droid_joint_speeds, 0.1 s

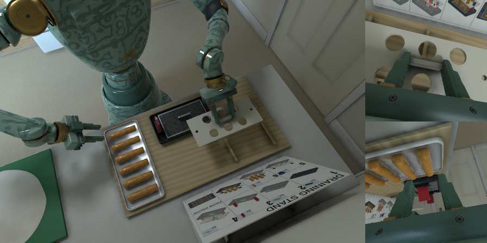R joints 46 92 -72 122 135 -37 -66, 354 -298 97, 24 68 -70, -94 33 0, 39. L joints 63 21 -60 90 54 -82 -118, 636 59 139, 64 -22 -73, -33 -94 0, 49. Torso joints 318. Base. Camera 843 -305 912, -34 28 -89, 68 73 -3

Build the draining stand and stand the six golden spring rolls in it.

[-0.01, -0.03, -0.01, -0.03, -0.01, 0.01, -0.02, 0.65, -0.20, -0.04, -0.08, 0.75, 0.00, -0.74, 0.74, 0.64, 0.010, 0.000, 0.000, 0.00]
